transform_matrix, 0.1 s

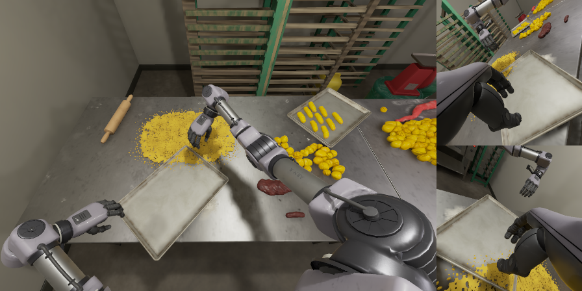R 560 -370 187, 0 18 -98, 4 98 18, 41, tips 15 19 124, 23 75 125, 5 75 125, -13 75 122, -34 75 110. L 576 86 187, -1 -18 -98, 4 98 -18, 40, tips 15 -19 124, 23 -75 125, 5 -75 125, -13 -75 122, -34 -75 110. Base. Head -51 56. Camera 205 -55 857, 35 -43 -83, -78 -63 0
right matrix: -0.999 0.037 0.005 0.560 0.037 0.984 0.177 -0.370 0.002 0.177 -0.984 0.187; gripper: 0.041; thumb: 0.015 0.019 0.124; index: 0.023 0.075 0.125; middle: 0.005 0.075 0.125; ring: -0.013 0.075 0.122; little: -0.034 0.075 0.110
left matrix: -0.999 0.035 -0.013 0.576 0.037 0.983 -0.181 0.086 0.006 -0.181 -0.983 0.187; gripper: 0.040; thumb: 0.015 -0.019 0.124; index: 0.023 -0.075 0.125; middle: 0.005 -0.075 0.125; ring: -0.013 -0.075 0.122; little: -0.034 -0.075 0.110
base: 0.000 0.000 0.000
head: -0.890 0.978

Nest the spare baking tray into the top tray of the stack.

right matrix: -0.999 0.037 0.006 0.560 0.037 0.984 0.176 -0.370 0.001 0.177 -0.984 0.166; thumb: 0.015 0.020 0.125; ring: -0.014 0.075 0.122
left matrix: -0.999 0.036 -0.012 0.576 0.037 0.983 -0.181 0.086 0.005 -0.181 -0.983 0.166; ring: -0.014 -0.075 0.122
